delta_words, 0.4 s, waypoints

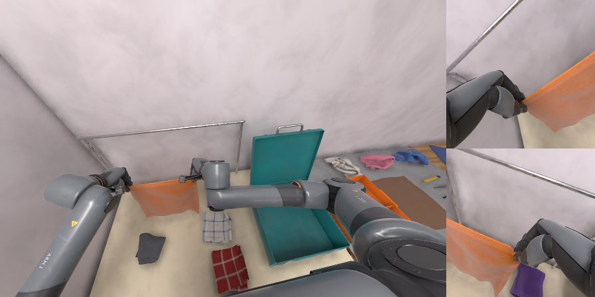R -120 512 345, -35 93 1, -18 -7 98, 0, tips 16 38 124, 24 51 125, 6 50 126, -13 48 121. L -368 511 301, -1 100 8, 18 8 -98, 0, tips 16 -39 124, 24 -52 125, 6 -51 125, -13 -48 121. Base. Head -10 45. Camera 802, 0 71 71, 100 0 0

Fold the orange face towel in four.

R left 2 down 17 away 13 tipaway 0t502521492i499488495m500492495r500500500 L left 3 down 18 away 14 tipaway 0 open 1t503476490i499514494m500506497r499499500 B500500500
